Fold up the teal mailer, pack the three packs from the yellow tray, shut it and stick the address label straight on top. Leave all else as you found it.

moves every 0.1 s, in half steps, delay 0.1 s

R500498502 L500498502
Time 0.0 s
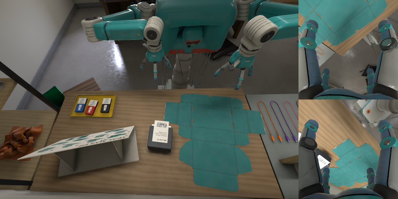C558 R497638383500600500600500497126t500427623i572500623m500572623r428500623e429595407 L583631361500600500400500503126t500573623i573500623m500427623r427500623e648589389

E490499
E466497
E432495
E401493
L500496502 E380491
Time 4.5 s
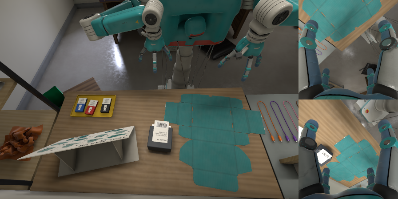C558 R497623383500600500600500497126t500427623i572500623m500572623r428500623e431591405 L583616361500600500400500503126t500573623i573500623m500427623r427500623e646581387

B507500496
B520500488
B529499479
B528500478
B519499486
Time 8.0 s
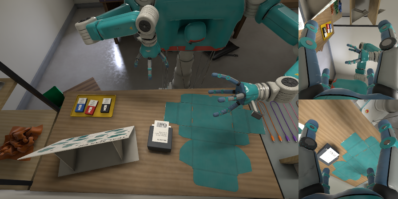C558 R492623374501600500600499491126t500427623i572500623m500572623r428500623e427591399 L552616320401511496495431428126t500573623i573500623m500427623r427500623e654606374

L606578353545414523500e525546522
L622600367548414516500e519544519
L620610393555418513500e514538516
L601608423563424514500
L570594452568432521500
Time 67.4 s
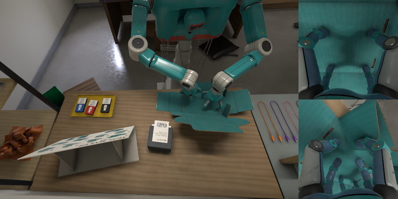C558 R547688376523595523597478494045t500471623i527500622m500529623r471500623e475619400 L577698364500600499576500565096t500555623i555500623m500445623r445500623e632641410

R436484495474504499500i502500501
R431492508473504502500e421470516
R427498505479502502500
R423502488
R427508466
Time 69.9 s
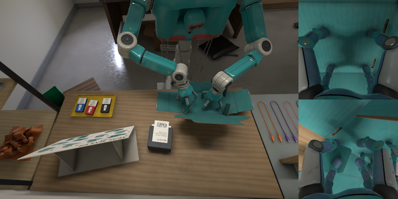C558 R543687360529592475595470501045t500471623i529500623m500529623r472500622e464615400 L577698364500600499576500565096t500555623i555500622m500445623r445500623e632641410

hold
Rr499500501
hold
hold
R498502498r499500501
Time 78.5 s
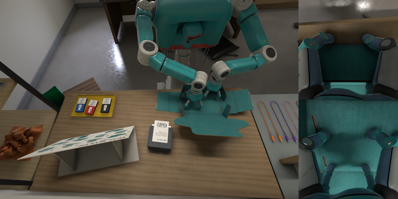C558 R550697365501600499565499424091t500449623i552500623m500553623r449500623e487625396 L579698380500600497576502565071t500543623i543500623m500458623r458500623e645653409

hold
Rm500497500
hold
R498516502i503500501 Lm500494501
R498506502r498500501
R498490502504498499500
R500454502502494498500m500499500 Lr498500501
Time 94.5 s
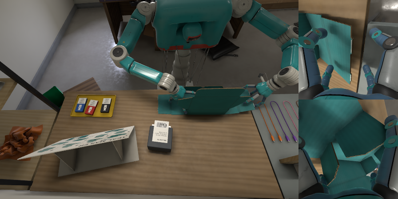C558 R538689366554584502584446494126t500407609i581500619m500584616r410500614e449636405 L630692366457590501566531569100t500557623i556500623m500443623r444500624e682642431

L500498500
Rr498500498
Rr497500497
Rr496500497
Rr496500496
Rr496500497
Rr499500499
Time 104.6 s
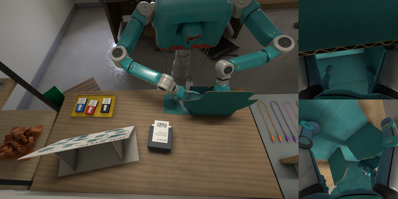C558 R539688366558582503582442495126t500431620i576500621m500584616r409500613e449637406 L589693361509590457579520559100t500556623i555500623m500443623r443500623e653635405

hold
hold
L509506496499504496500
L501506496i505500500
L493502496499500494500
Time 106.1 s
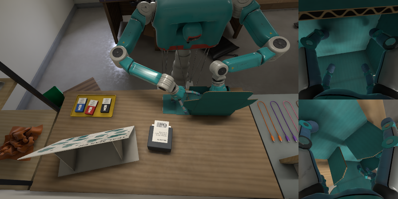C558 R539688366557582503582443495126t500429619i576500621m500584616r409500613e449637406 L585691360517590460576514563097t500557623i555500624m500447624r447500624e644634401

L501472516520492504500
L503460517525492505500
L504460511525498507500
L505462505521502508500
L506464501519502508500
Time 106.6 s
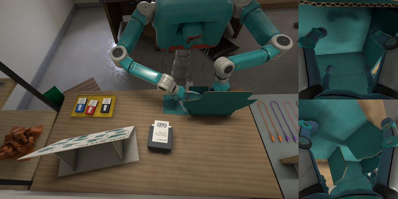C558 R539688366557582503582443495126t500429619i576500621m500584616r409500613e449637406 L586683363513596477573506568100t500557623i557500624m500444623r443500623e645631401

L516470499523500505500
L533480499532500505500
L533488499528500504500
hold
hold
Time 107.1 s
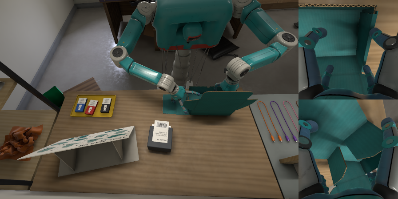C558 R539688366557582503582443495126t500429619i576500621m500584616r409500613e449637406 L592678364508600499573495568100t500557623i557500624m500444623r443500623e648628402

L498498500
hold
L498504500
L498514500
L498518500
L498516500
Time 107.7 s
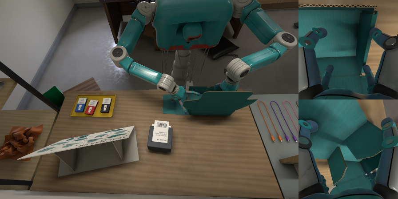C558 R539688366557582503582443495126t500429619i576500621m500584616r409500613e449637406 L592679364509600499573494568100t500557623i557500624m500444623r443500623e648628402

L498516500
L498520500
L498522500
L500524500
L500526500r501500501
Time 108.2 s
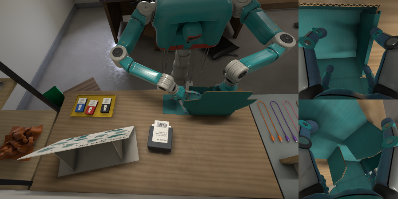C558 R538688366557582502582443496126t500429619i576500621m500584616r409500613e449637406 L591681364510599499573493569101t500558623i557500624m500444623r442500622e647629401

L500526500503502505500t500498501
Lr502500501
hold
Lr502500502
Lt500497502
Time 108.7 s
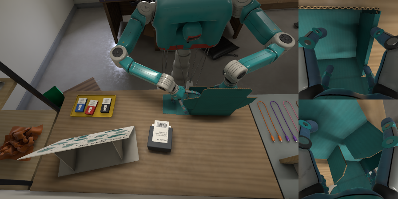C558 R538688366557582502582443496126t500429619i576500621m500584616r409500613e449637406 L591681364512599499573492568102t500559622i557500624m500444623r442500622e646629401

Lr503500502
R492514498 Lt500496502
R496504497 Lt500496501
R496496497
R492490498 L502524500
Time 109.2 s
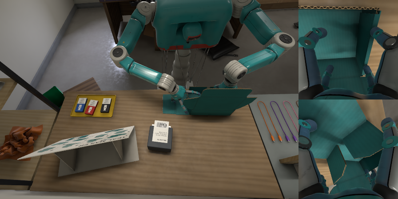C558 R539688366557582503582443496126t500426618i576500621m500584616r409500613e449637406 L591681364512599499572492568102t500559623i557500624m500444623r442500623e646629401

R482488500 L502518500t500495501r503500502
R473484502 L502510500
R460482508r499500499 L502498500r504500502
R445480511r497500498 L500486502t500495500r504500501
R453484510r496500496 L500482502
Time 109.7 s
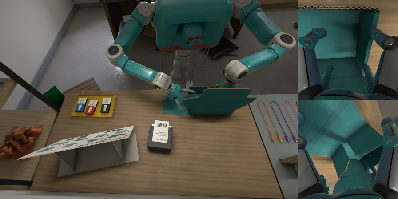C558 R531684367557582503582443495126t500411611i576500621m500584616r409500613e443635408 L591680363510599499573493568098t500555624i557500624m500444623r443500624e647629401

R476490507r495500496 Lt500502499r500500499
Rr499500498 Lr498500499
Rr501500500 Lt500503500r497500499
Rr502500501 Lt500502500
hold
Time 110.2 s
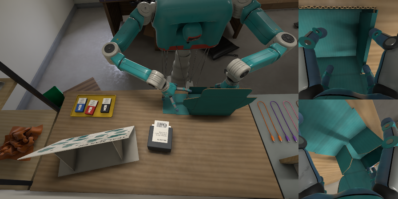C558 R526683368557582503582443495126t500411611i576500621m500584616r407500611e438634411 L591679363509600500573494568100t500557623i557500624m500444623r443500624e648628401

hold
R502496502 L501498504
R501496504
L499496504
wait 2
R493494503499500506500t500500501i496500502m500496502r501500500 L528496502493500505500t500496500i498500500m500502500r502500500
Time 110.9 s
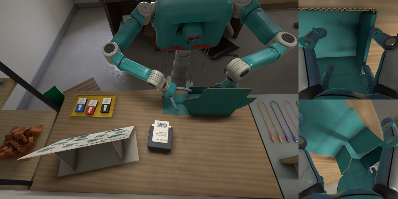C558 R527683369557582503582443495126t500411611i576500621m500584616r407500611e438634411 L591678364509600500573494568100t500557623i557500624m500444623r443500623e648628402

R485492501498500512500t500508507i487500502m500488507r509500506 L556496504485500511500t500494500i496500500m500504500r504500500
R483488503497500514500t500509508m500488507r510500507 L558506506485500513500
R481490502497502514500t500511507i488500500m500489505r510500506 L540520506490500510500i496500500m500504500r504500500
R482492500497502514500t500512506i489500499m500489502r511500506 L518536502495500505500i496500500m500504500r504500500
R485490501497500514500t500512505i489500500m500489501r514500507 L506550501t500499500i496500500m500504500r504500500e510520510
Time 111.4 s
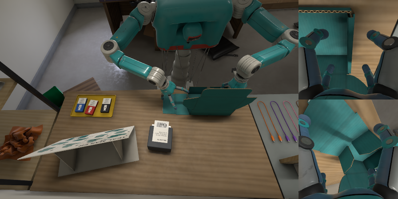C558 R523681369550587501587450495126t500419619i563500623m500573622r416500617e438630410 L602680365501600490573506568091t500552623i553500624m500447623r447500623e662630409

R487490501497500514500i488500500m500488500r511500505e501474494 L502552502t500498500i496500500m500504500r504500500
R484490501497500514500t500507501i487500500m500488500r510500503 L500542502t500497500i496500500m500504500r504500500
R485490501497500514500t500507500i488500500m500489500r512500501 L500524502t500497500i496500500m500505500r505500500
R487490503497500514500t500510500i495500500m500488500r513500500 Lt500497500i496500500m500505500r505500500
R487490501497500514500t500510500i496500500m500488500r512500500 L500498502i495500500m500505500r505500500
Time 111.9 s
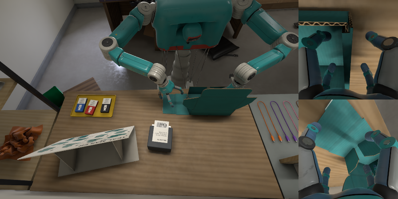C558 R518679368538592499592462496109t500434623i546500623m500556623r433500623e438624409 L602692364500599490573507568083t500549623i548500624m500453623r452500623e662635410

R488490499497500514500t500510500m500489500r511500500 Lt500497500m500505500r505500500
R490492500499500514500t500509500m500495500r512500500 Lt500496500i495500500m500505500r505500500
R489492502497502514500t500510500m500496500r512500500 Lt500496500i495500500m500505500r505500500
R490490500497502514500t500510500r511500500 Lt500495500i495500500m500505500r505500500
R490488500497500514500t500509500r505500500 Lt500495500i495500500m500505500r505500500
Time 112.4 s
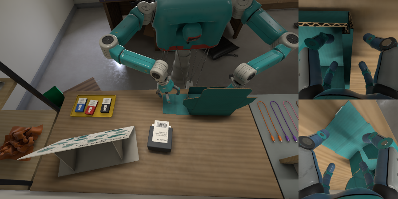C558 R515678368526596496596474496081t500449624i542500623m500544623r451500623e439620408 L602692364500599490573507568071t500544623i542500624m500460623r459500623e662635410

R492490500497500514500t500502500r504500500 Lt500495500i495500500m500505500r505500500
R490490500497500514500t500500499i499500500m500499500r501500500 Lt500495500i494500500m500505500r505500500
R490490498497500514500t500504499i493500499m500493499r508500499 Lt500495500i494500500m500506500r506500500
R490490498497500514500t500503500i499500500m500499500r501500500 Lt500495500i494500500m500506500r506500500
R492490498497500514500t500505500i494500499m500494499r507500499 Lt500494500i494500500m500506500r506500500
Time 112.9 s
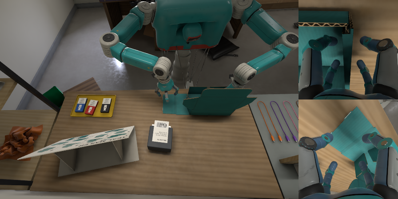C558 R512676367514599494599486496072t500456623i541500623m500541623r458500623e442617406 L602692365500599490573507568057t500537623i534500624m500466623r466500623e662635410

R492490498497502514500t500500501i503500500m500503500r498500500 Lt500494500i494500500m500506500r506500500
R492488498497502514500t500499500 Lt500494500i494500500m500506500r506500500
R492488498498500512500i504500501 Lt500494500i494500500m500506500r506500500
R496494499498500508500 Lt500494500i494500500m500506500r506500500
R498496502 Lt500494500i494500500m500506500r506500500
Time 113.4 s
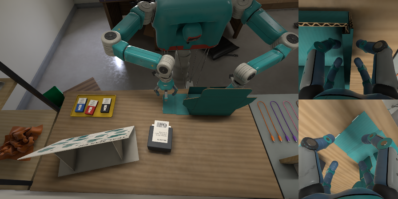C558 R510673366501600491600498496069t500458623i541500623m500541623r459500623e445613405 L602692365500599490573507568040t500528623i526500624m500475624r474500623e662635410

Lt500494500i494500500m500506500r506500500
Lt500494500i494500500m500506500r506500500
Lt500494500i494500500m500506500r506500500
Lt500494500i493500500m500506500r506500500
Lt500494499i493500499m500507499r506500499
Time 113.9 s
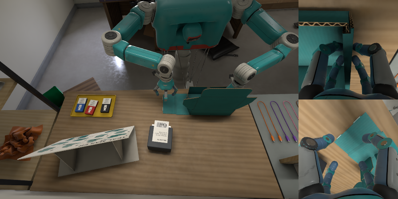C558 R509673366500600491600500496070t500458623i542500623m500541623r459500623e445613405 L602692365500599490573507568023t500519623i518500624m500482624r482500624e662635410

Lt500494499i493500499m500507499r506500499
Lt500497498i494500497m500506497r506500497
Lt500487493i480500488m500520488r520500488
Lt500479486i469500476m500532476r532500476
Lt500475482i465500470m500536469r536500470
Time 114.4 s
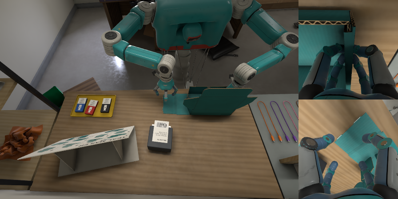C558 R509673366500600491600500496070t500458623i542500623m500541623r459500623e445613405 L602692365500599490573507568013t500514623i513500623m500487623r487500623e662635410

Li466500471m500534471
L493496503t500477484
L483498503
L465498503
L448496503
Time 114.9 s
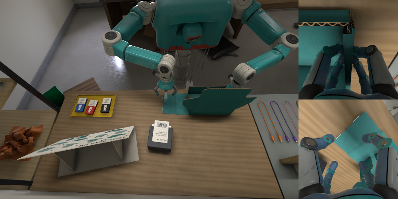C558 R509673366500600491600500496070t500458623i542500623m500541623r459500623e445613405 L601692365500599490573507568010t500512622i512500622m500488623r488500622e661636409

L436496503
L432498504
L431498506
L436496505
L450496506
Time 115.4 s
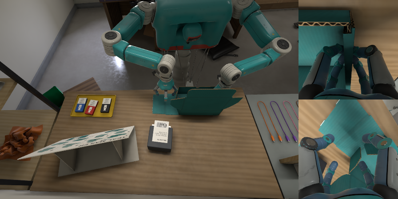C558 R509673366500600491600500496070t500458623i542500623m500541623r459500623e445613405 L584692365500599490573507568010t500512622i512500622m500488623r488500622e648637404

L467496503
L483498503
hold
hold
hold
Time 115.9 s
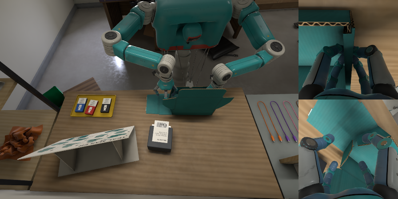C558 R509673366500600491600500496070t500458623i542500623m500541623r459500623e445613405 L576692365500599490573507568010t500512622i512500622m500488623r488500622e641638401

R500498502
R500500502e502494498 L500498502e500492502
Re504490499 Le499488504
Re504490499 Le497486505
Re504490501 L500500502e497486505
Re504486501 Le497484505
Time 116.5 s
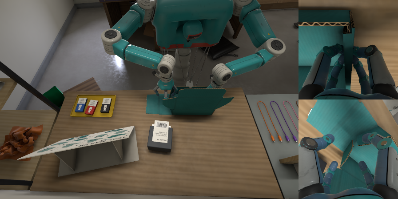C558 R509673366500600491600500496070t500458623i542500623m500541623r459500623e446611405 L576692365500599490573507568010t500512622i512500622m500488623r488500622e641636402

Re504484501 Le496484507
R502498502e506482501 Le496480509
Re506482501 Lt500478484m499535470e494478509
Re506482501 Le494478509
R500498502e506482501 L500498500500500500500e494478509
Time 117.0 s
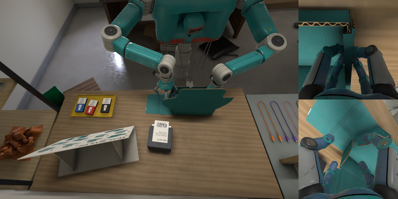C558 R509674366500600491600500496070t500458623i542500623m500541623r459500623e447607405 L576692365500599490573507568010t500512621i512500622m500488623r488500622e640631404

Re506482501 Le492478507
Re504484501 Le494482507
R500496502e504488501 L502496502e495486505
Re504490501 Le495488505
L500496502
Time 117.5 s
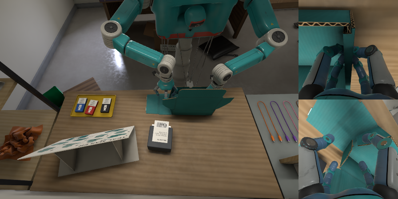C558 R509674366500600491600500496070t500458623i542500623m500541623r459500623e448602405 L576692365500599490573507568010t500512621i512500622m500488623r488500622e638625406

Re502496500 Le498494502
R500496502
hold
hold
hold
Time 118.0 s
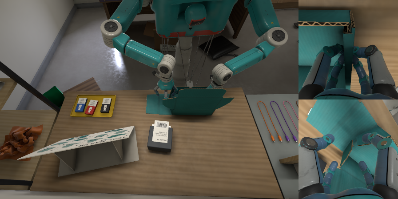C558 R509674366500600491600500496070t500458623i542500623m500541623r459500623e448601405 L576692365500599490573507568010t500512621i512500622m500488623r488500622e637624406

E493501
E471505
E443510
E423514
E423514
E444510
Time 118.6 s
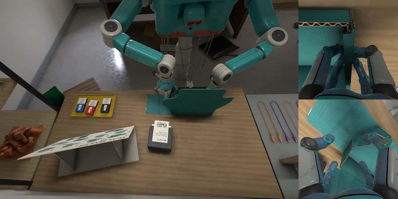C558 R509673366500600491600500496070t500458623i542500623m500541623r459500623e448601405 L576692365500599490573507568010t500512621i512500622m500488623r488500622e637624406

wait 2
Lt500478485i466499472m499535470r535499470
Li466499472m499535470r535499470
Li466499472m499535470r535499470
Li466499472m499535470r535499470
R500498502 Li466499472m499535470r535499470
R509518503 L500502502i466499472m499535470r535499470
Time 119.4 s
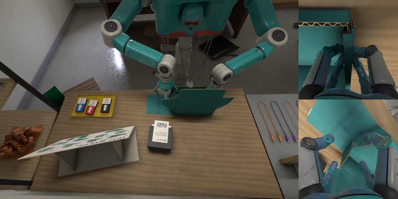C558 R509673366500600491600500496070t500458623i542500623m500541623r459500623e448601405 L576692365500599490573507568010t500512622i512500622m500488623r488500622e637624406

R517544503500502500500 L500506502i466499472m499535470r535499470
R517558503 L500506502i466499472m499535470r535499470
R510556500 Li466499472m499535470r535499470
R522536500 Li466499472m499535470r535499470
R542512499 Li467499472m499535470r535499470
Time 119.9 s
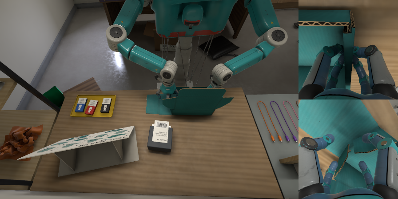C558 R512685367500600491600500495070t500458623i542500623m500541623r459500623e452608405 L576693365500599489573508568010t500512622i512500622m500488623r488500622e637624406

R552500497 Li467499472m498535469r535499470
R550496497 Li467499472m498535469r535499470
R544496498 Li467499472m498535469r535499470
R536496500 Li467499472m498535469r535499470
R522496500 Lt499479485i467499472m498535469r535499470
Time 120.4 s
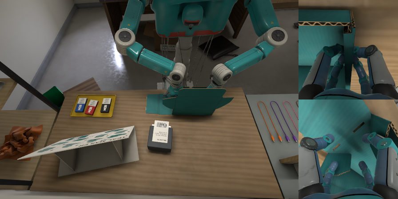C558 R524687366500600491600500495070t500458623i541500623m500541623r459500623e463611402 L576693365500599489573508568010t500512622i511500622m500488623r488500622e637624406

Rr499500500 Li467499472m498535469r535499470
Rr499500501 Li467499472m498535469r535499470
R502498500r498500501 Li467499472m498535469r535499470
Ri501500499 Li467499472m498535469r535499470
Li467499472m498535469r535499470
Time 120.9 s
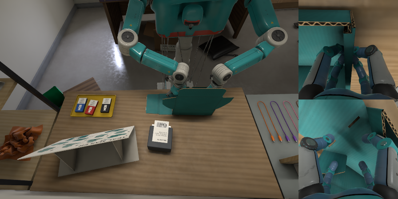C558 R527687366500600491600500495070t500458623i541500623m500541623r458500623e465611401 L576693365500599489573508568010t500512622i511500622m500488623r488500622e637624406

Li467499473m498535470r535499470
Rt500496500i506500500m500505500r495500500 Li467499473m498535470r535499470
R506498501t500488500i517500500m500513500r485500499 Lt499479486i467499473m498535470r535499470
R512498500t500481500i527500499m500520500r474500498 Lt499479486i467499473m498535470r535499470
R514496500i527500497r474500497 Li467499472m498535469r535499469
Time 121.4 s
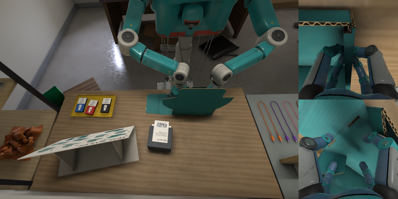C558 R527687366500600491600500495078t500454623i545500623m500546623r455500624e465612401 L576693365500599489573508568010t500512622i511500622m500488623r488500622e637624406

R514496500i522500496m500510500r479500496 Li467499472m498535469r535499469
R513498502i516500496r486500496 Li467499473m498535470r535499470
R514498501r488500496 Li467499473m498535470r535499470
R514496501 Li467499473m498535470r535499470
R513496502i509500496 Li467499473m498535470r535499470
